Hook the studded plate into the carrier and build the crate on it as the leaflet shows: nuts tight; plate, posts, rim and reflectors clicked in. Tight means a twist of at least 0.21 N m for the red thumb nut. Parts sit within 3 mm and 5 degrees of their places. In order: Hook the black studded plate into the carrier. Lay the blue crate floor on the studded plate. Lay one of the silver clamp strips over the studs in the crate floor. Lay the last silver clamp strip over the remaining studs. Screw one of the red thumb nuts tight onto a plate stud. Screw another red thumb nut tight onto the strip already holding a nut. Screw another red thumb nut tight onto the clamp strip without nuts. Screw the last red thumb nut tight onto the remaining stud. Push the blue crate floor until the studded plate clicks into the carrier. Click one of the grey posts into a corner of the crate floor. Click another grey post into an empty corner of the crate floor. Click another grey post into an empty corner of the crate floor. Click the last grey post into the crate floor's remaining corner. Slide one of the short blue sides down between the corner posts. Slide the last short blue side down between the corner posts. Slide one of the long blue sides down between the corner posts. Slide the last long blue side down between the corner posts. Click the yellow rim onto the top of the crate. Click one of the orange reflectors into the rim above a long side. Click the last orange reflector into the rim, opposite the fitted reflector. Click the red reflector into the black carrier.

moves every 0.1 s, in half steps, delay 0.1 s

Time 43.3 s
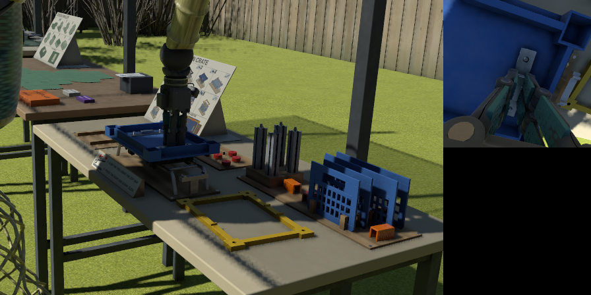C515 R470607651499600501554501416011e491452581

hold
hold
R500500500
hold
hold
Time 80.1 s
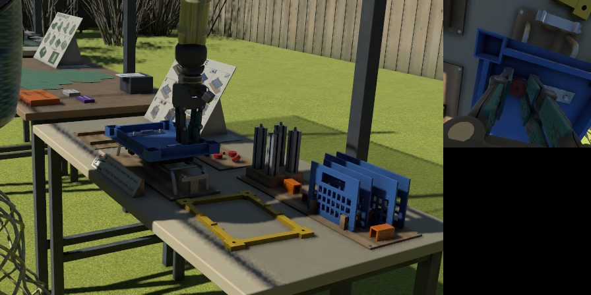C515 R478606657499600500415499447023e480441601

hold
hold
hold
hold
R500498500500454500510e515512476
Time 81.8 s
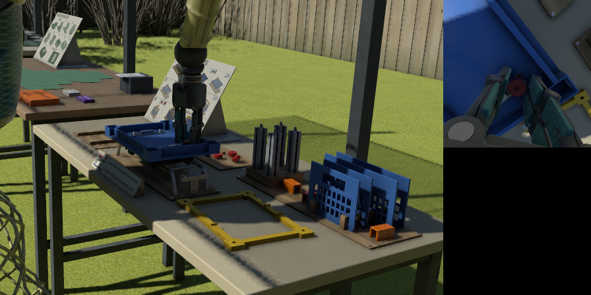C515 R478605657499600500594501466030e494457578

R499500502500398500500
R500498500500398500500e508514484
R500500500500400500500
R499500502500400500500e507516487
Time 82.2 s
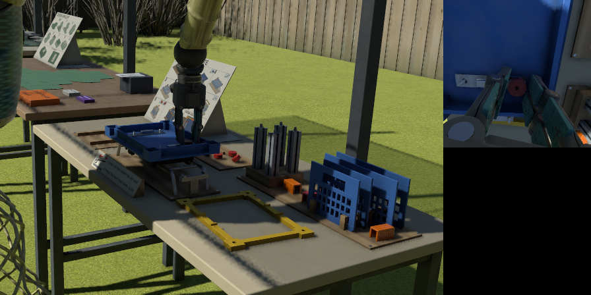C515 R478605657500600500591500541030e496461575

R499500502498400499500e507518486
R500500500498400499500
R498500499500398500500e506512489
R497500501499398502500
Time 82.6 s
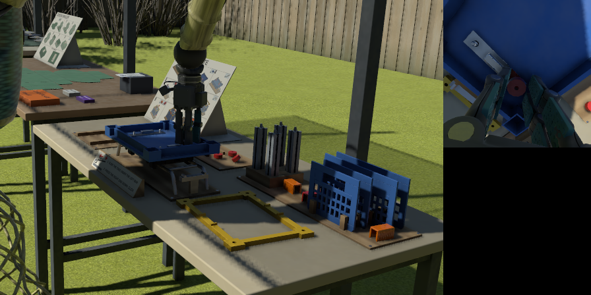C515 R479606657500600500538500593030e498464572

R500500500499400502500e504510489
R500500500500400500500e505514487
R500500500500398500500
R499498502500398500500e504512495
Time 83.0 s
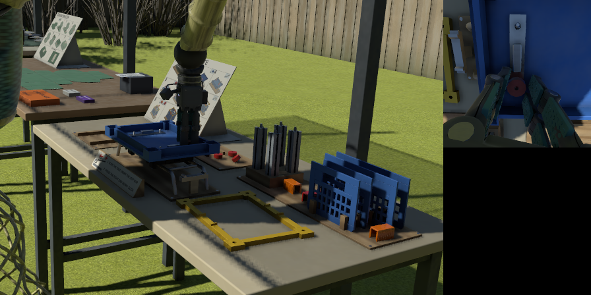C515 R478606657499600500462499593030e499466570

R499498502500400500500
R500500500500400500500e503510491
R500500500500400500500e503512491
R498500499498408499500
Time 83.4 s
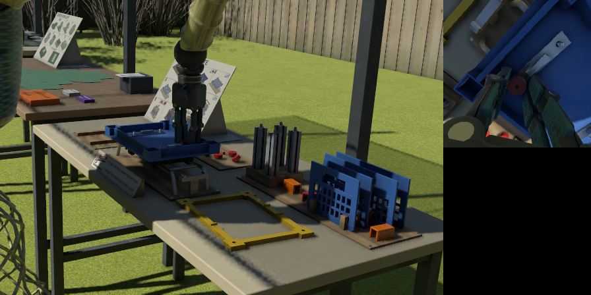C515 R479605658499600501409499540030e499468568

R498500499500446500500
R499500502500482500500
R500500500e502504494
hold
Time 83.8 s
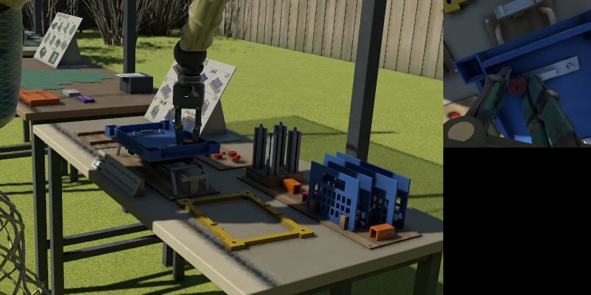C515 R478605658500600501400499507030e500469568

hold
R499498502500544500482
R499498502500586500500e498494506
R499500502500600500500
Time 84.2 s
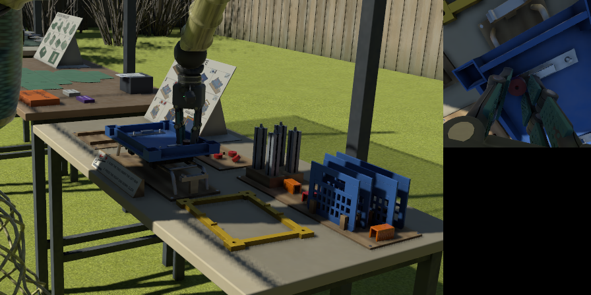C515 R479605657499600500404499529024e500468568

R497500501500602500500e498494506
R497500501501602498500
R497500501503602499500e497494508
R497500501502602501500
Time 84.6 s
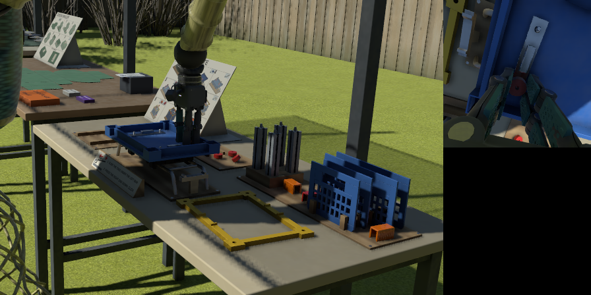C515 R479606657500600500452500588023e499467569

R499500502502600501500e497492508
R499500502500600500500e497494508
R499500502502602501500
R499498502503602499500e494488511
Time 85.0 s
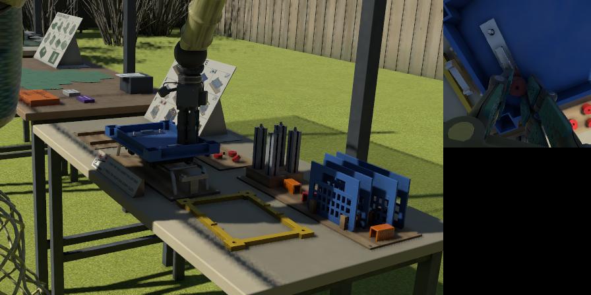C515 R479606657499600500526500597023e498465571

R499498502501602498500
R499498502501602498500e494488511
R499498502501600498500
R499498502503600499500e493486513
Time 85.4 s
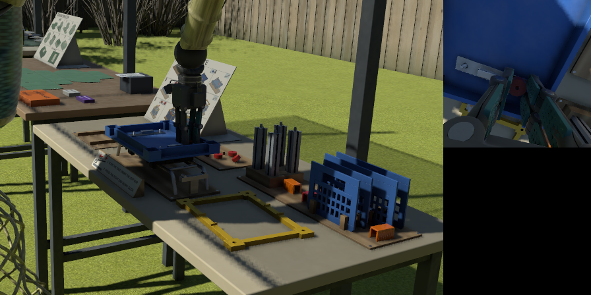C515 R479606657499600500586501551023e497462573

R499498502501602498500
R499498502501600498500e490480516
R499498502501600498500e490482516
R499498502501602498500e489480517
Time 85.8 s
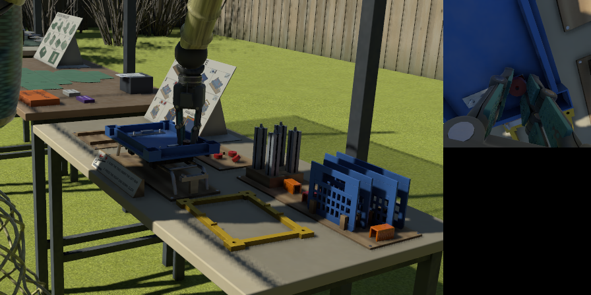C515 R478606657499600500597501477023e495459577

R499498502501602498500
R499498502501602498500e487478525
R499498502501602498500
R501496503501604498500e481472529
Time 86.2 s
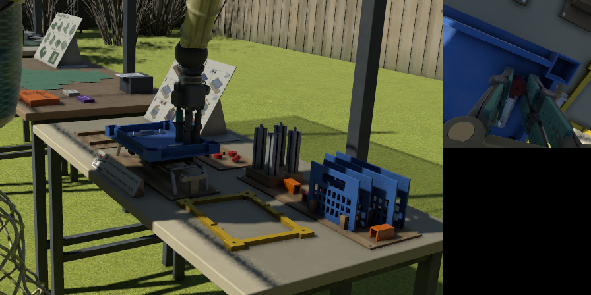C515 R478606657498600500554501416023e493455581

R502496501501606498500e480474533
R502496501501606498500e476468536
R502496501499606497500e472464543
R502496501499606497500e469464546
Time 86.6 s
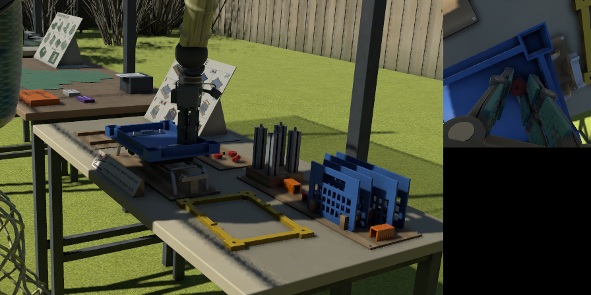C515 R478606657498600501477500403023e489449587

R502496501501608498500e465462551
R502496501501600498500e464464553
R500500500500482500500
hold
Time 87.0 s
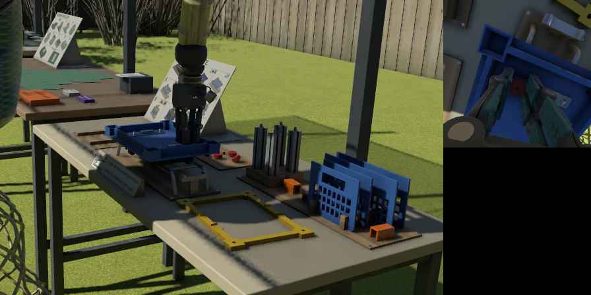C515 R478606657499600501422499437023e482443597

hold
R500500500
hold
R500500500500496500510
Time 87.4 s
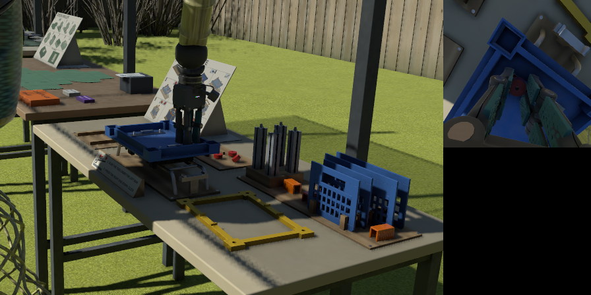C515 R478606657498600501438500421023e484444594

R500500500500496500508
hold
hold
R499496502500496500500e503502492
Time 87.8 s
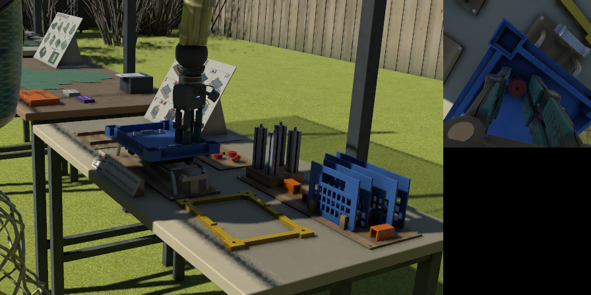C515 R478606657498600501439500421031e485445594

R501478504500488500500e502494477
R503460510498478499507e501490467
R506462519498470499500e506498470
R511476527500466500500
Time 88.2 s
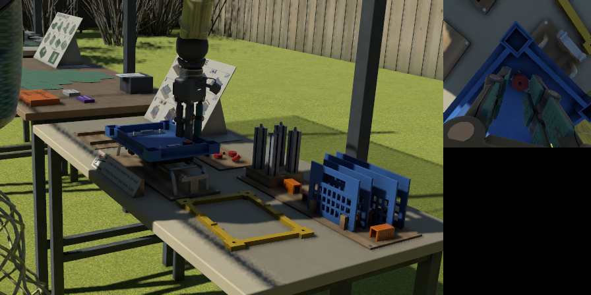C515 R479600659499600500449500414034e485444590

R515486535500464500500
R514492537498464499500
R516496540498464499500e516530504
R518496545500464500500
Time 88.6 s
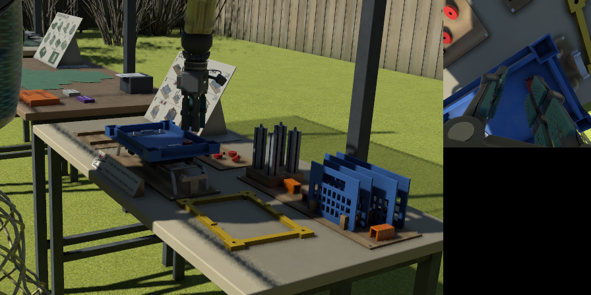C515 R482597667499600500475499403038e487446588

R519500543500464500500
R517500542500464500500
R514500539500466500500
R517500542501466498500e511530510
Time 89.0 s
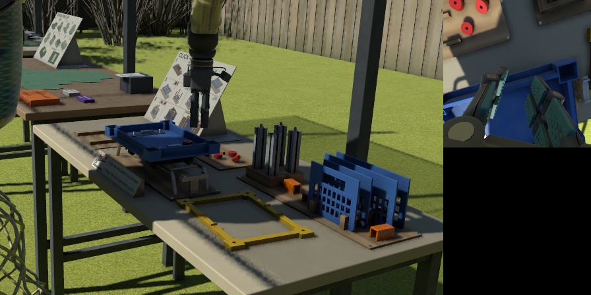C515 R486597676499600499502499400038e490453590

R522506550501468498500e512538521
R525510560500470500500
R521516554500470500500
R517520542500468500500
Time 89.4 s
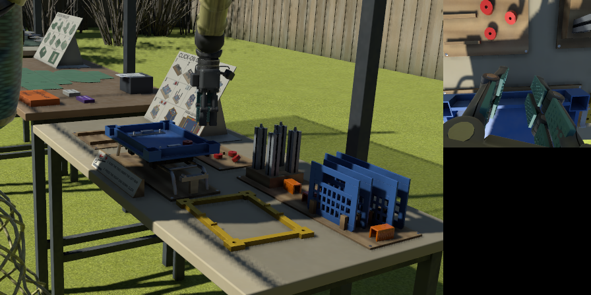C515 R490599687499600499526499403038e492461595

R514522533501466498500
R514522533503466499500e509538516
R515524535502466501500e511546517
R515526535500464500500e507544522
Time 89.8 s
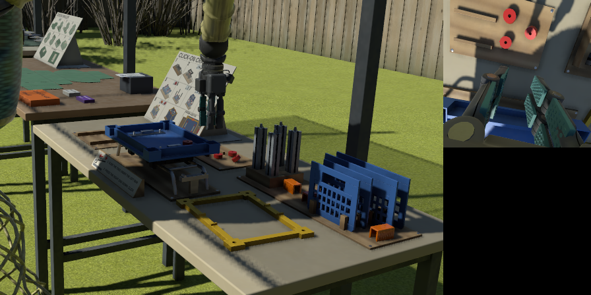C515 R494604695499600500550500413038e494469601

R514526537501464498500e504540525
R513528534501464498500e503538520
R510528531500464500500e503540520
R511530527500464500500e501538520
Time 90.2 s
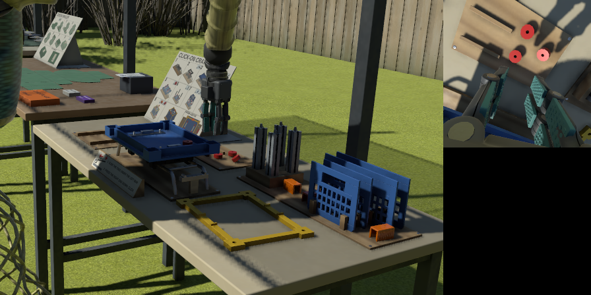C515 R497610703500600500572500430038e495478605

R512538526501464498500e501542520
R510546525501466498500
R505554517500474500500
R502556507500484500500
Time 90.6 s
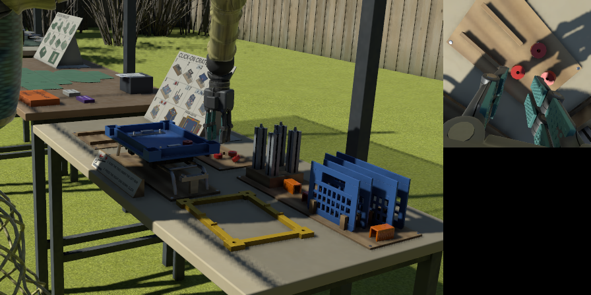C515 R499619708500600500587500451038e495488610

R502536501
hold
R498498499
hold
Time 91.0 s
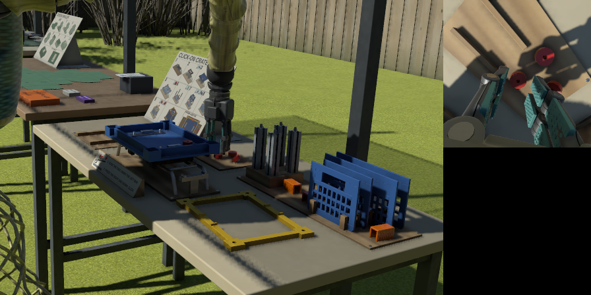C515 R499625709500600500589500455038e495494613

R499502502
R503512503e503516499
R504520506502502501500
R502522505
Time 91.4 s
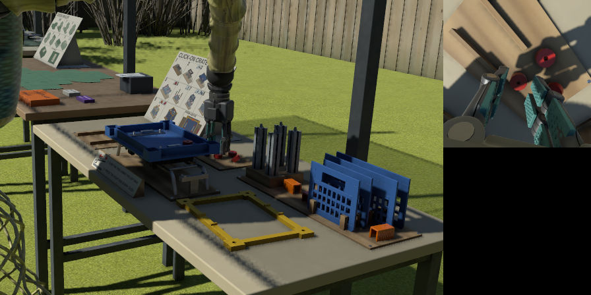C515 R499627709500600500589500455038e495495613

R499516502
hold
R500502500
R500500500500500500476
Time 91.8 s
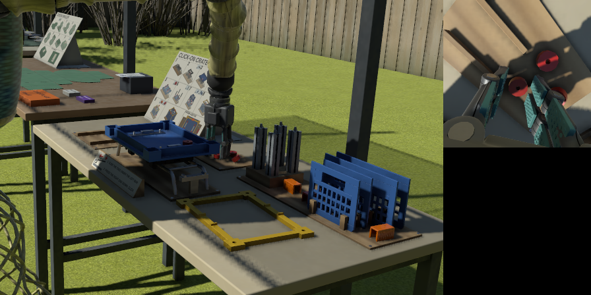C515 R499630710500600501589500454038e495498614

hold
hold
hold
hold
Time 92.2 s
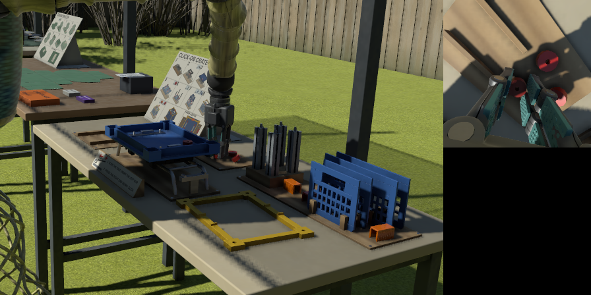C515 R499630710500600501589500454023e495498614

hold
R494468492500488500500
R489438483500476500500e506454472
R487436478498468499500e507458469
R483454475497464501500e507470469
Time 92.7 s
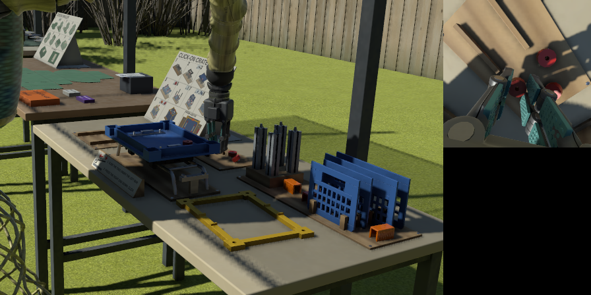C515 R499623708500600501593500463023e496492611

R482462474499464502500e507472469
R481462470499464502500e507470462
R478458467500464500500e506468460
R477458464498464499500e506472460
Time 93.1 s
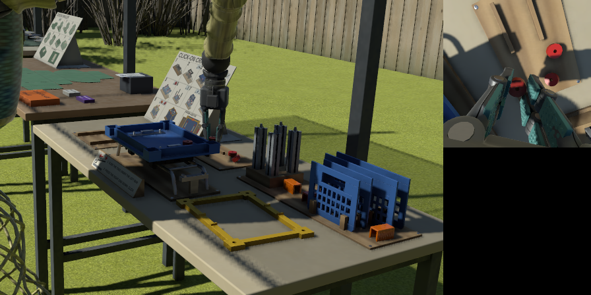C515 R495614702500600501599500489023e497485603

R478460467497464501500e505472463
R479464469497464501500e503476467
R477464468499466502500
R476464461499468502500
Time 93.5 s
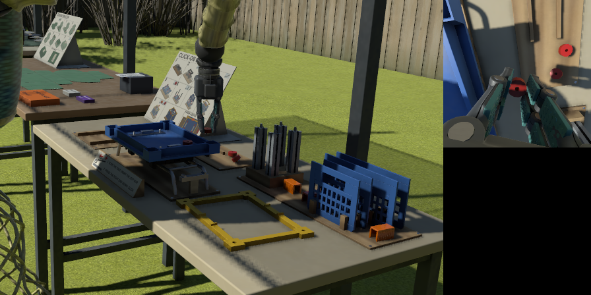C515 R490605695500600500599500517023e498479595

R469466451499470502500
R463472442498472499500e502472448
R465482449498470499500
R472490458497466501500
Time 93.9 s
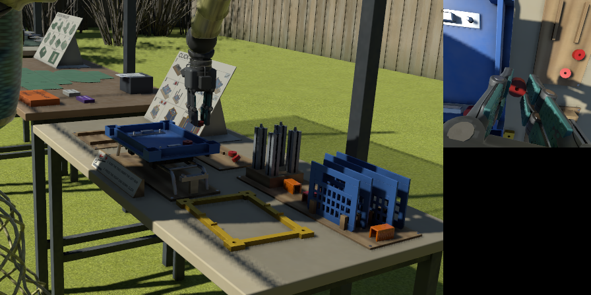C515 R484598684500600501592499540023e499472584

R474494459499464502500
R471494456499464502500e503496463
R468492452499464502500e502494458
R467492450498462499500e502494460
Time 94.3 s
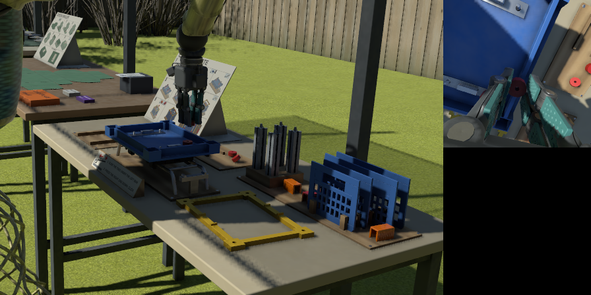C515 R478596674500600501578500563023e499470576

R465492449498464499500
R467492450499464502500
R467492450499464502500
R469494451497464501500e498494463
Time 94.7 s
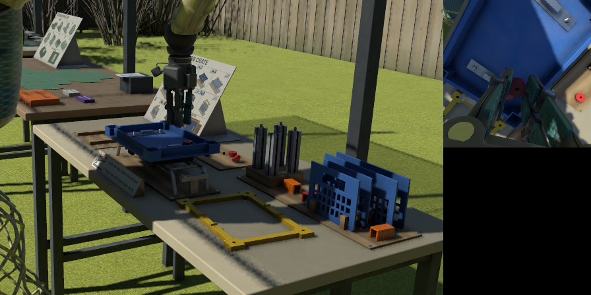C515 R471594663500600501557499582023e499468567

R471498456497464501500e499498466
R474500461500464500500e498498470
R474506461500464500500e499500474
R476514461497464501500e501506479
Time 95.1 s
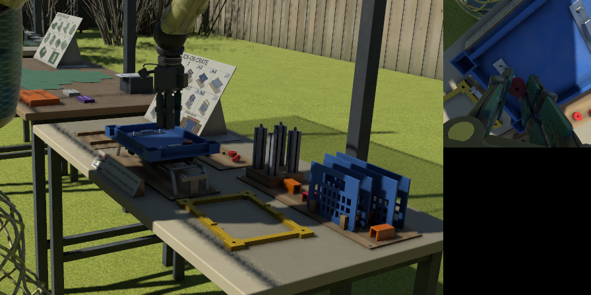C515 R465593653500600501532500595023e499466559

R482532472497472501500e506518496
R490546486500480500500e508526507
R496534494500488500500
hold
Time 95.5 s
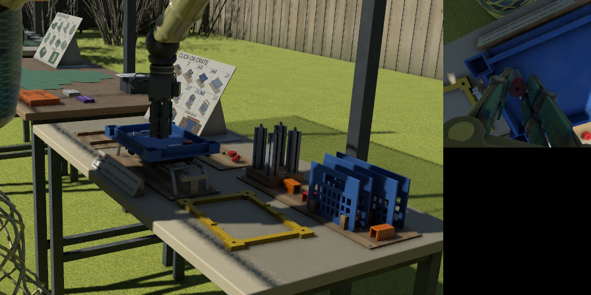C515 R461600646500600500511500599023e500470558

hold
hold
R499502502
R500506500
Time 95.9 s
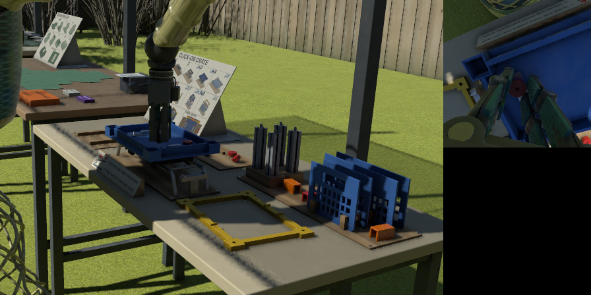C515 R461601646500600500509500600023e500470558

R500508500
R500510500501500503500
R500512500
R500512500
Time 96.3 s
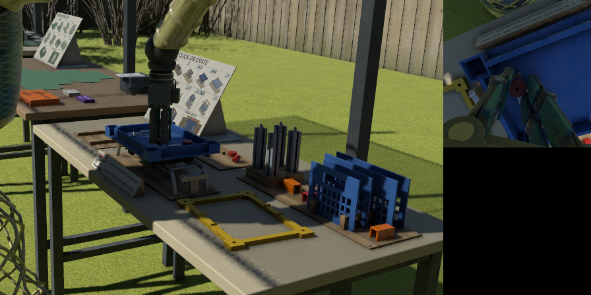C515 R461603646499600500509500600023e501472558

R500508500
R499504502
hold
hold
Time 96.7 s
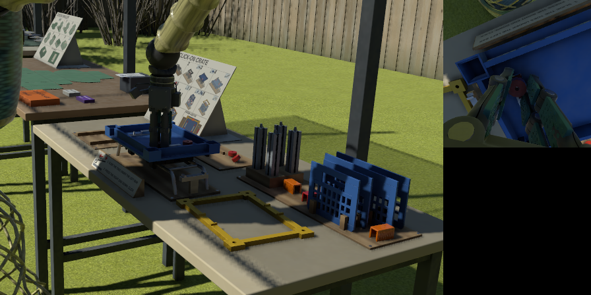C515 R461605646498600500509500600023e501473559

R499502502500542500500e504510495
R499502502500586500500e505516491
R499502502500602500500e503516491
R499502502500604500500e503516491
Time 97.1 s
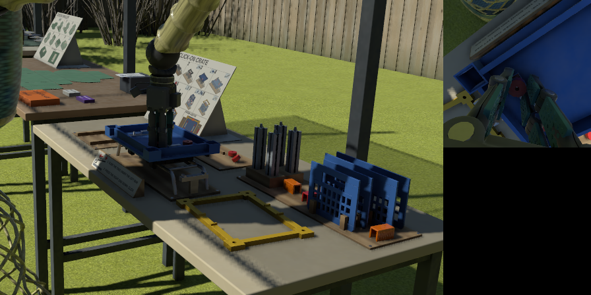C515 R461605646498600501539500592023e501474558

R497502501500604500500e503516491
R497502501500604500500e503516491
R497502501500602500500e503518491
R497502501500602500500
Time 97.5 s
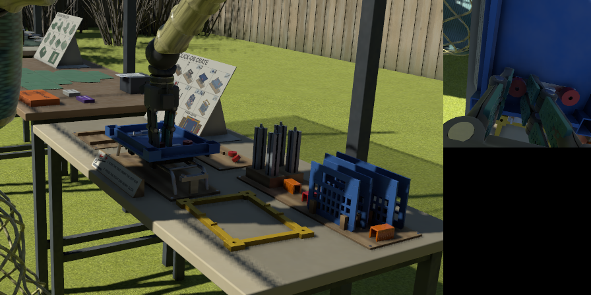C515 R461605646499600501593501538023e502477555

R497502501500602500500e504516495
R497502501500604500500e504520489
R497502501500604500500
R497502501499602502500e503518491
